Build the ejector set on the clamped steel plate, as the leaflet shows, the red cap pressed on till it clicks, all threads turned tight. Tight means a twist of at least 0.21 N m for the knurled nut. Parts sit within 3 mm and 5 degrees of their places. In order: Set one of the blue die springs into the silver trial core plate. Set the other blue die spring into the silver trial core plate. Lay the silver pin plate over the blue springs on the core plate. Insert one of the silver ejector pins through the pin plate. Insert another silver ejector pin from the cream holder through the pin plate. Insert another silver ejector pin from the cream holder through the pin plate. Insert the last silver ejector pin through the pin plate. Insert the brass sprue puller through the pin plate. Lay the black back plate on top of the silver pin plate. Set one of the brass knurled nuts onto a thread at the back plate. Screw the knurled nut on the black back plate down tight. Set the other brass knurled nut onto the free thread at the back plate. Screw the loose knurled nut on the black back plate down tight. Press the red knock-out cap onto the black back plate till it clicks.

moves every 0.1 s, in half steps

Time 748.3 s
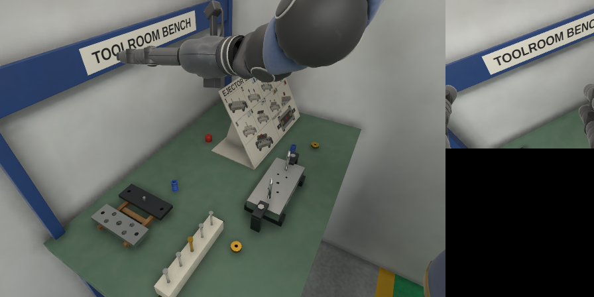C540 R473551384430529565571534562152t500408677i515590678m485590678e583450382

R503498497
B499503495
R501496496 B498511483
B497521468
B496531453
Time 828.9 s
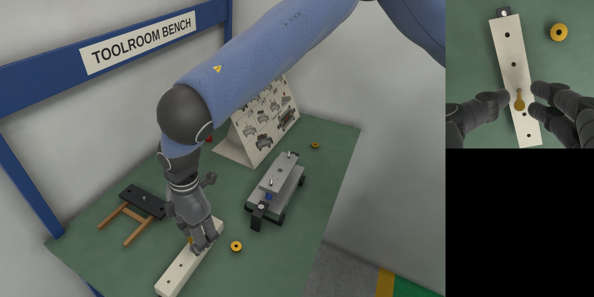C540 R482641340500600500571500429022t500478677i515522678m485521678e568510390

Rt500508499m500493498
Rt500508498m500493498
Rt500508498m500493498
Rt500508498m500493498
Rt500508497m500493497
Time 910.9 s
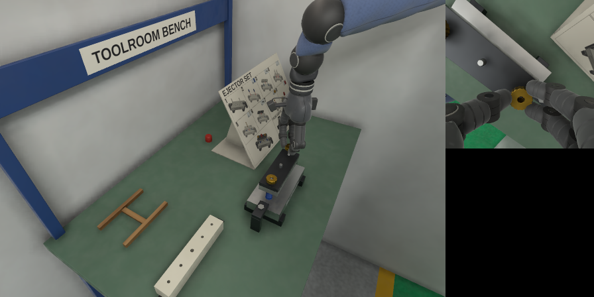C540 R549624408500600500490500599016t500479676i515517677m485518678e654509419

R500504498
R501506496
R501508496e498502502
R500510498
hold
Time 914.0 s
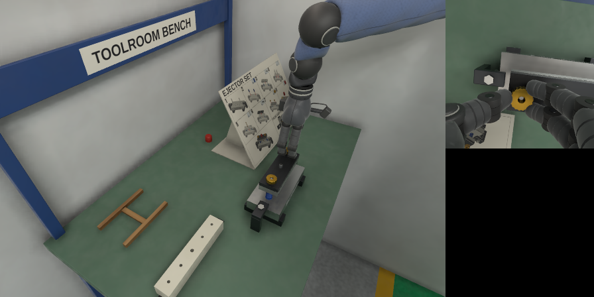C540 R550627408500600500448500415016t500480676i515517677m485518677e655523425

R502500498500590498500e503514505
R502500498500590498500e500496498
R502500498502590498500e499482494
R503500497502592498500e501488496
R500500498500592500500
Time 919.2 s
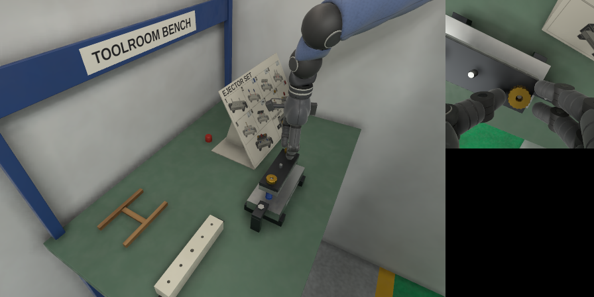C540 R549626408500600500506500600034t500471676i515528678m485527678e650496412

R503500497500442500500e515560534
R502502498500470500500
hold
hold
hold
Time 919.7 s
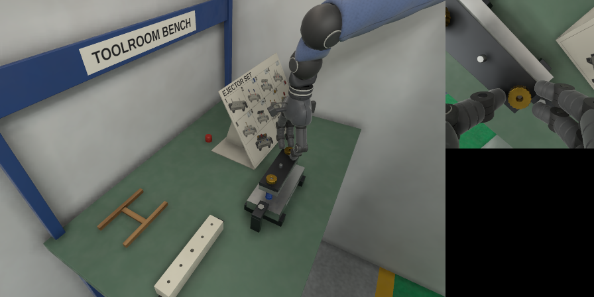C540 R550627408500600500479500598034t500471676i515528678m485527678e652503416

R500496498500500500500
Ri500499500m500499500
R501498496t500504500i500495500m500494500
hold
R501496494500502500500t500504500i500495500m500494500
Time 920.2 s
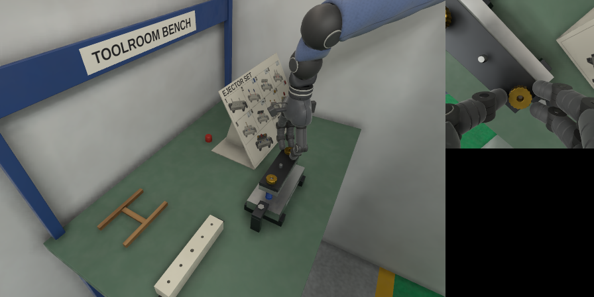C540 R550627408500600500479500598028t500474676i515524678m485523678e652503416

Rt500504500i500494500m500494500
R501496496500510500500t500504500i500495500m500494500
R498498498502524500500t500501501i500494500m500499500
R498498498502546500500t500504498i500496498m500496498
R498498498500572500500t500512496i500492497m500490496
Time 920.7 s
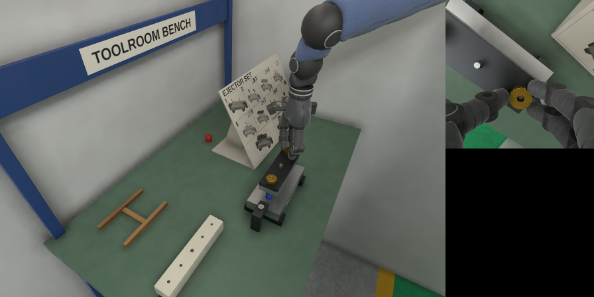C540 R550627407500600500499500600021t500476677i515519678m485520679e652505417

R498498498500590500500t500519492i500488495m500484494
R498496500500594498500e500516508
R498496500500594498500t500518492i500488495m500484494
R496496499502594500500m500485495e501516506
R498496502502594500500t500518493
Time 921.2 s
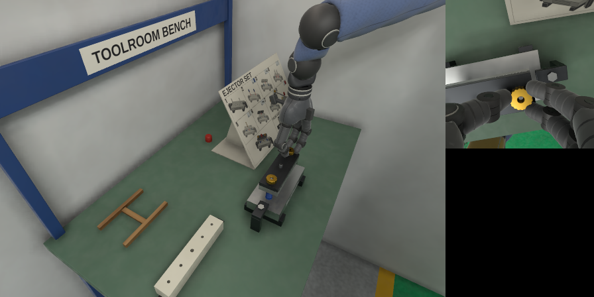C540 R549627408500600500577500564016t500479676i515517677m485517678e652509419

R498496502502594500500m500485494
R498496502502594500500e501514506
R500496502500594500500
R499496504500594500500
R501496504502594498500e503514507
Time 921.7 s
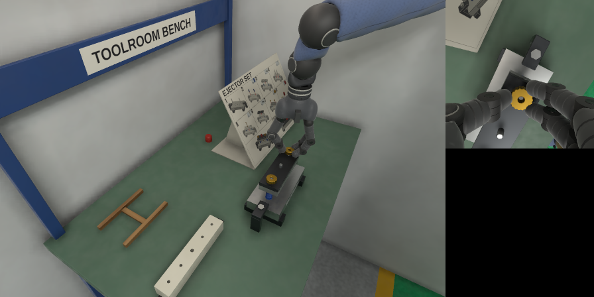C540 R549627408500600500598500479016t500479676i515517677m485518678e653513421

R502496502502594498500
R502496502502594500500e505512505
R503496503502594500500
R503496503502594498500
R503496503500594498500e505514505
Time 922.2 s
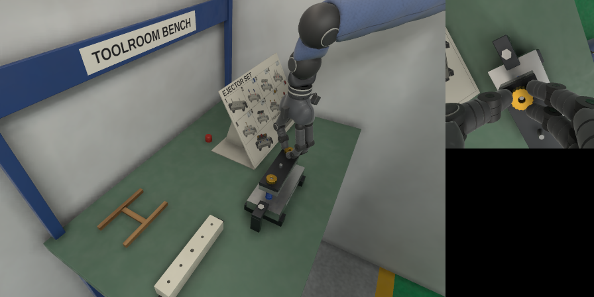C540 R549627408500600500544500410016t500480676i515518677m485519678e653517422

R504496501500594500500
R506496501502594500500i500486495m500482493e507510504
R506496499502594498500
R504496499502594498500
R504496499500594498500e503514505
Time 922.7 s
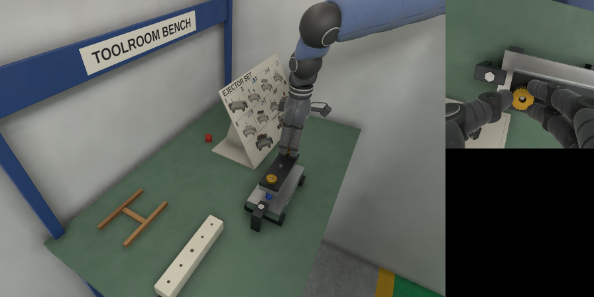C540 R550627408500600500457500410016t500481675i515519678m485519678e655520423

R505496497500594498500
R503496497502594498500e501510504
R503496497502594498500
R503496497500594498500e501512504
R503496497500594498500
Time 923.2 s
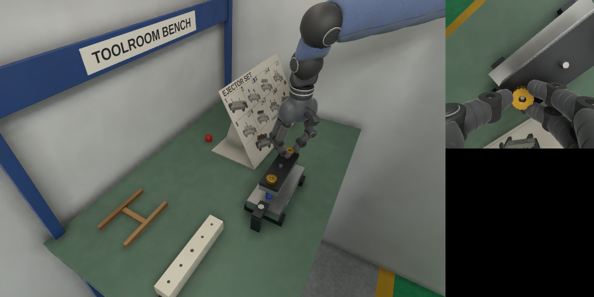C540 R550627408500600499402500478016t500480676i515519678m485519678e655522424

R501496496502594498500e501510504
R501496496502594498500
R501496496500594500500e502510502
R501496496500592500500
R500496498500578498500e497492497
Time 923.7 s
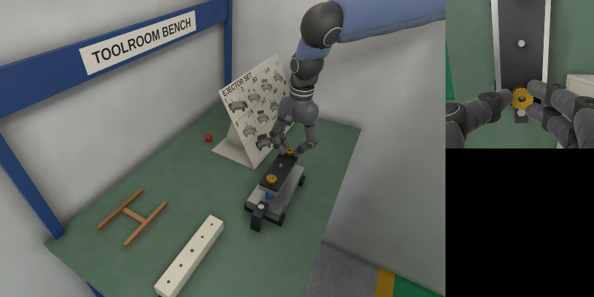C540 R550627407499600500422500563016t500480676i515518678m485518678e655524425

R500496498500562498500e495462487
R500496498502536500500
R500496498500512500500
R502496498t500516494i500488496m500485495
Rt500516493m500485494
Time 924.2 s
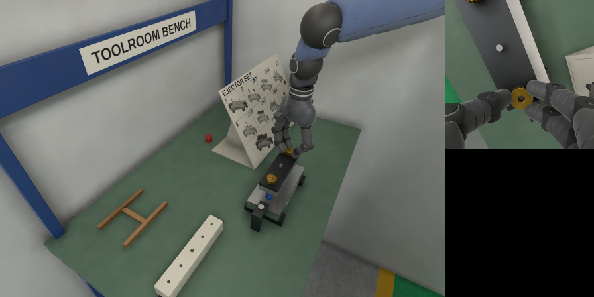C540 R550627407500600499445500583016t500479676i515518678m485517678e655520423

Rt500515494i500489496m500487495
Rt500506498i500495499m500494498
R503494497500498500500t500499500i500501500m500501500
R503494497500480500500t500498500i500502500m500502500e501490496
R502494498500458500500t500497500i500503500m500503500
R502492498500436500500t500497500i500503500m500504500
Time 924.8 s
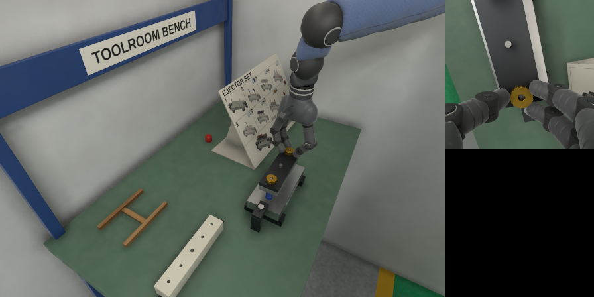C540 R550627408500600499428500569023t500476676i515522678m485521678e655518423

R502494498500418500500t500494500i500506500m500508500
R500496498500410500500t500496500i500506499m500508500e498494498
R500498498500408500500i500506499m500505500e499488496
R502498498500408500500i500502500m500501500
R502496500500408502500e503494497
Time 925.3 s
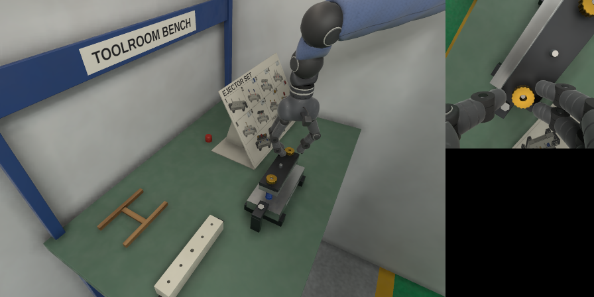C540 R551627408500600499401500490035t500471676i515529678m485528678e655515422

R500496500500408502500i500499500
R500496500500408500500i500499500e498492498
R500498500500408500500
R498498500500408500500e497490495
R498498498500406500500
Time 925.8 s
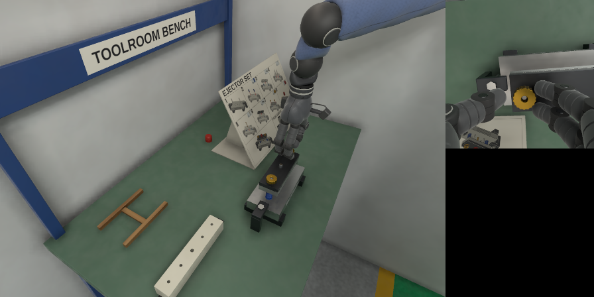C540 R551627409500600500438500421034t500471676i515528678m485528678e654512420

R497494497500406502500e497490495
R498496500500408502500
R498496498500408500500e497492497
R498498498500408500500e493488494
R497498497500408500500
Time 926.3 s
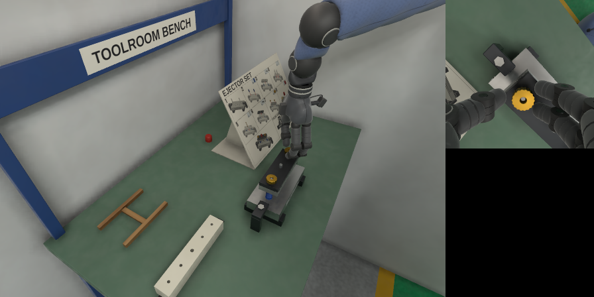C540 R550627409501600500532500405034t500471676i515528678m485528678e653508419

R497496497500408502500e497490495
R497496495500408502500
R499496496500408502500e497490495
R499498496500408500500
R499496494500406500500e495488493
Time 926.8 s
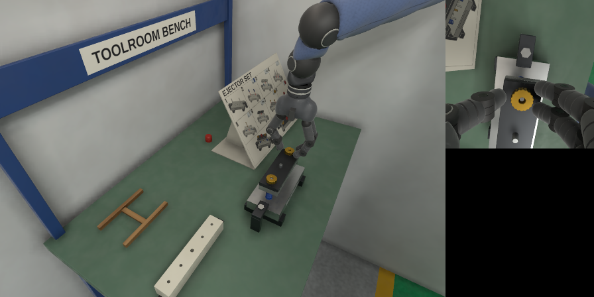C540 R549627409500600500590500457034t500471676i515528678m485528678e651504417

R499496494500404502500
R499496494500404502500e497488493
R501498494500404500500
R499496494500404500500e495486493
R501496494500404500500
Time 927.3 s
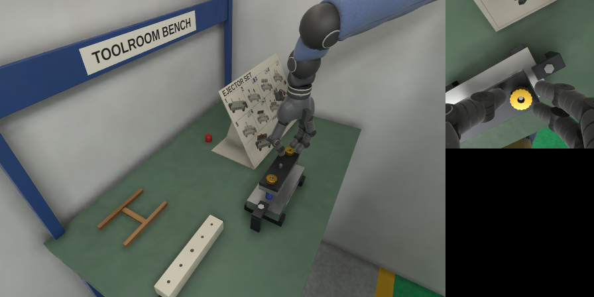C540 R549627408500600500589500546034t500471676i515528678m485528678e650500414

R501496494500404502500e498486491
R503498495500404502500
R503498497500404500500
R503498497500404500500e494486490
R503500497500412500500e502504502
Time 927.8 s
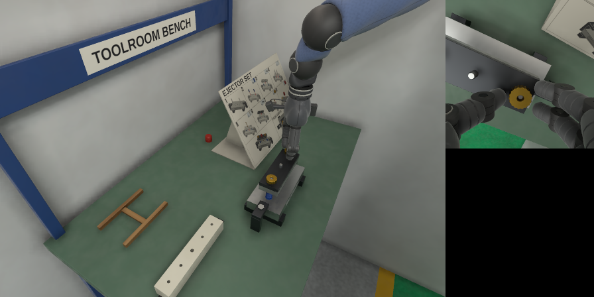C540 R550627407500600500508500600034t500471676i515528678m485528678e649495411

R501500496500428500500e514544528
R500500498498452500500e515554532
R502498498498480500500
R501496496500496500500
hold
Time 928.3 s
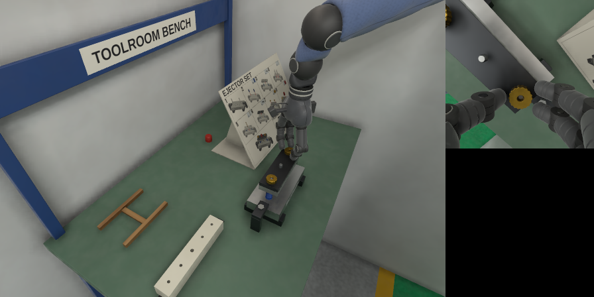C540 R550627407500600500478500598034t500471676i515528678m485528678e651502415

hold
hold
Rt500504500i500496500m500495500e504516509
R500498498500502500500t500505500i500495500e505524513
Ri500495500m500495500e505526513
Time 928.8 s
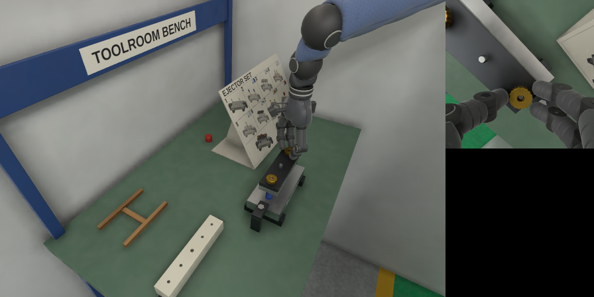C540 R550627407500600500479500598028t500474676i515525678m485524678e652504416

R501498496500504500500t500505500i500495500m500495500
R499496496500516500500t500499500i500495500m500495500e502518509
R499496496502530500500t500499500i500495500m500495500
R498498498502556500500t500502500i500499500m500499500
R498498498500582498500t500510497i500495498m500494497
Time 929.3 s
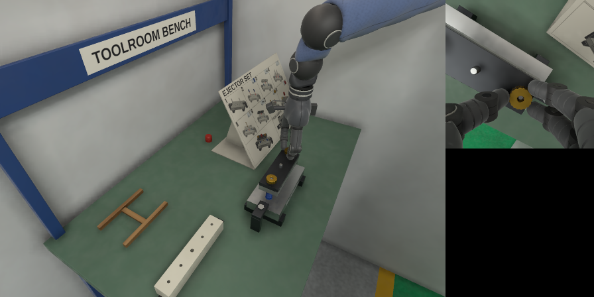C540 R550627407500600500513500599021t500476677i515520678m485520679e653508418

R498498498500592498500t500516494i500490496m500488495e498516508
R498498500502594500500t500519492i500486494m500485494
R498496500502594500500i500488495e503514507
R498496500500594500500t500518493
R498496502500594500500
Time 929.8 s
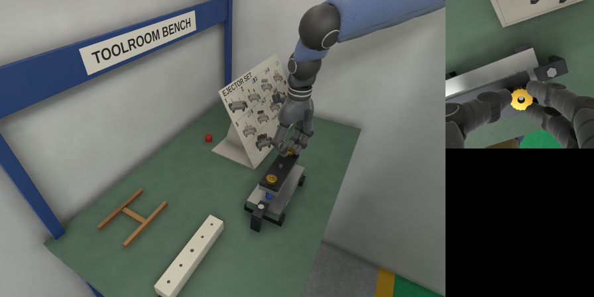C540 R549627407500600500581500559016t500479676i515517677m485518677e652511420

R500496502502594500500i500488496e501514506
R500496502502594498500e498502502
R500496502500592498500e500498500
R502496502500590500500
R502496502502590500500e505512505
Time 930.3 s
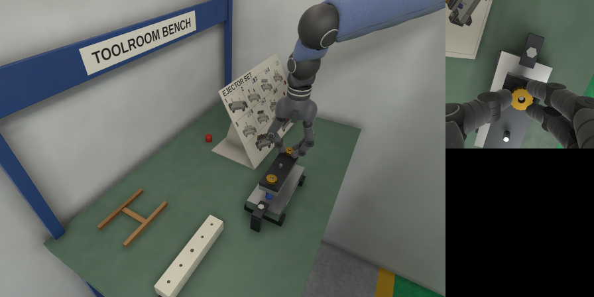C540 R549627408500600499594500466016t500480676i515518677m485518677e653513421

R502496502502594498500
R503496503502594498500e505514505
R503496503502594500500
R504496501502594500500e507514506
R504496501500594500500
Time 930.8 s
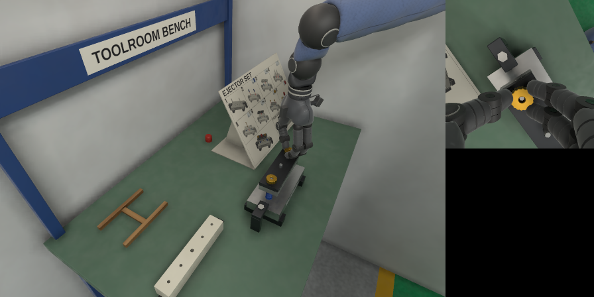C540 R549627408500600500531500405016t500480676i515518678m485519678e654516422

R504496501500594498500
R504496499502594498500e503512505
R504496499502594498500
R504496499500594500500e507510504
R504496499500594500500
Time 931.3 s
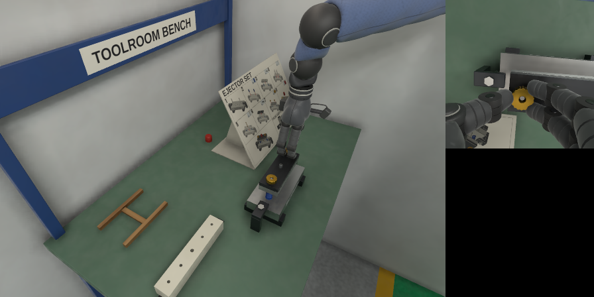C540 R550627408500600499445499417016t500481676i515519678m485519678e655519423

R505496497502594498500i500486494
R503496497502594498500e501512504
R503496497500594498500
R503496497500594498500e501512504
R501496496502594498500
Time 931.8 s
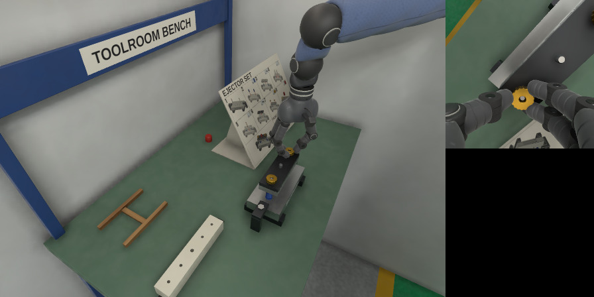C540 R550628408500600500400500492016t500481676i515519677m485519678e655522424

R501496496502594498500e501510504
R501496496500594500500
R501496496500594500500e501514504
R500496498500590498500e498502502
R498496498500574498500e495480493
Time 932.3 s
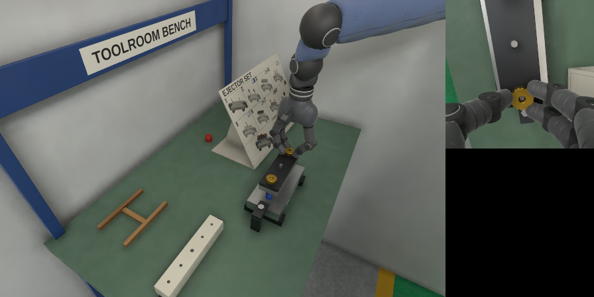C540 R550628407500600499430500571016t500480676i515518677m485518677e655524425

R500496498502554500500e499466487
R500496498502528500500
R500496498500508500500
hold
hold
R502494498t500512495i500491497m500490497
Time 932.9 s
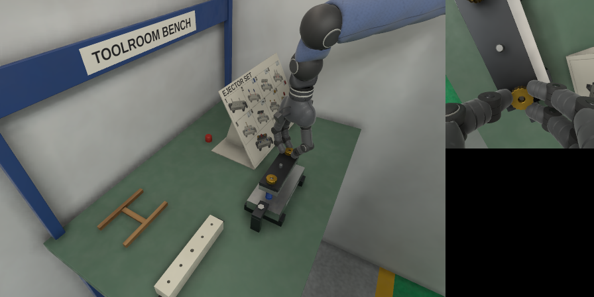C540 R550628407500600500444500583016t500480676i515518677m485518677e654519423

R502494498500496500500t500504499i500497499m500497499
R502492498500476500500t500499500i500501500m500501500e501494496
R502492498500454500500t500498500i500502500m500502500e501492496
R502492498500432500500t500497500i500503500m500503500e502494498
R502494498500414500500t500496500i500504500m500505500e502494498
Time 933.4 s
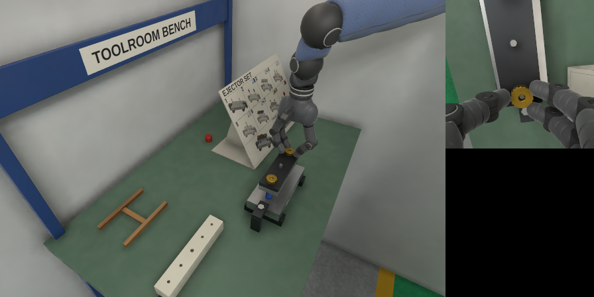C540 R550627407500600500426500567021t500477676i515521678m485520678e655517423

R502496498500408500500t500494500i500505500m500507500
R502498498500408500500t500496500i500505500m500506500e503494497
R500498498500408500500
R500496498500408500500i500501500m500501500e500492498
R500496500500408502500
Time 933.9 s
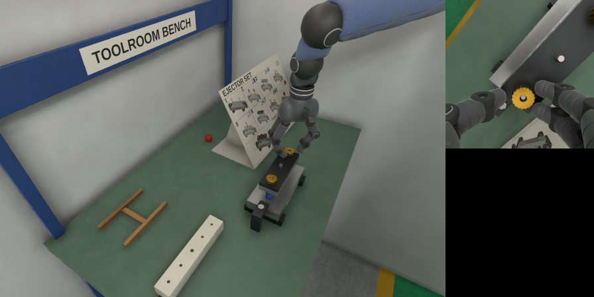C540 R551627408500600500403500477034t500471677i515528678m485528678e654514421

R500496500500408502500e501492496
R500498500500408500500
R498496500500406500500e495490495
R498498500500408500500
R498496498500408500500e497490495
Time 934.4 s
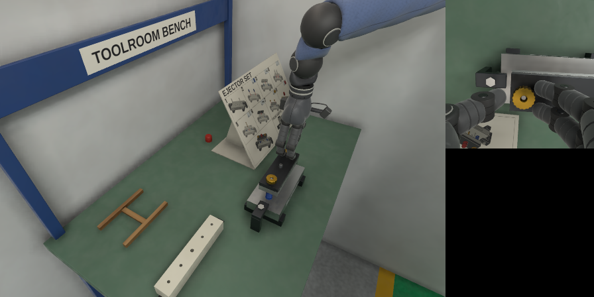C540 R550627409500600500457500410034t500471676i515528678m485528678e654511420

R498496498500408500500
R497496497500408500500e497490497
R497498497500408502500
R498498498500408502500e497488493
R498496498500408500500
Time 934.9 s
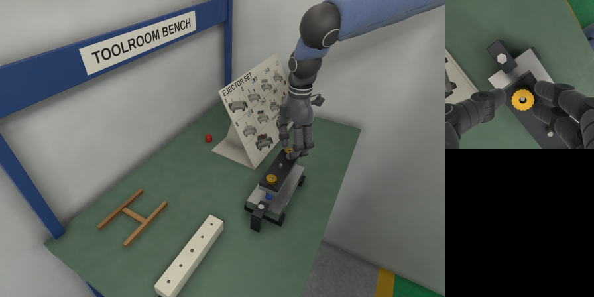C540 R550627409500600500543500410034t500471676i515528678m485528678e653507418

R497494495500406500500
R497498495500406500500e495488495
R499498496500404502500
R499496494500404502500e497488493
R501496494500404500500
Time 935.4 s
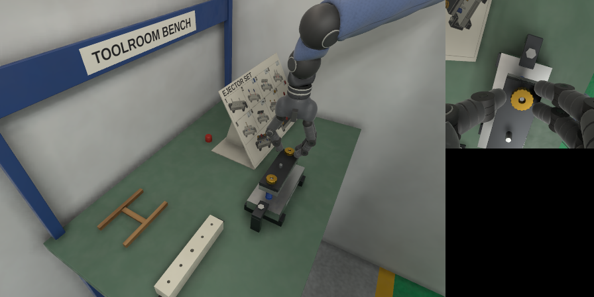C540 R549627408500600500598500480034t500471676i515528678m485528678e651503416

R499496494500404500500e493486492
R499498494500404500500
R501498494500404500500e497488493
R501496494498402502500
R501496494498402502500e498486491
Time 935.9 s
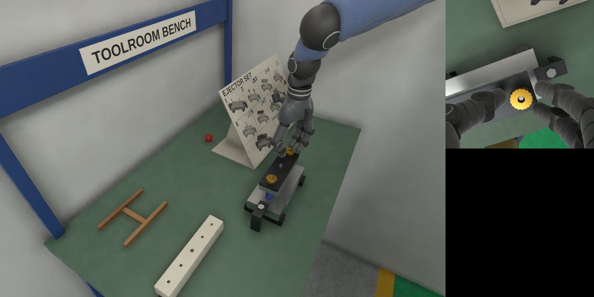C540 R549627407500600500575500567034t500471676i515528678m485528678e650498413

R503498497500404500500
R501496496500404500500
R503498497500404502500
R503500497500418502500e508516510
R503500497500436500500e514546528
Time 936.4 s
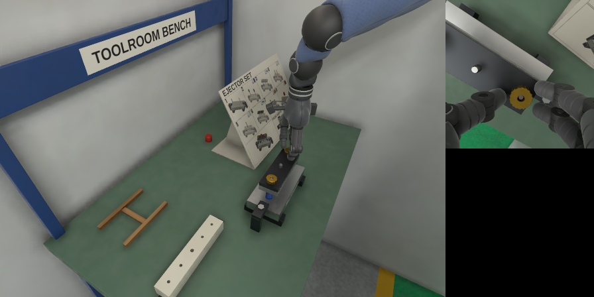C540 R550627407500600500495500600034t500471676i515528678m485528678e650496412

R500500498500462500500e512546527
R500498498500486500500
hold
hold
hold
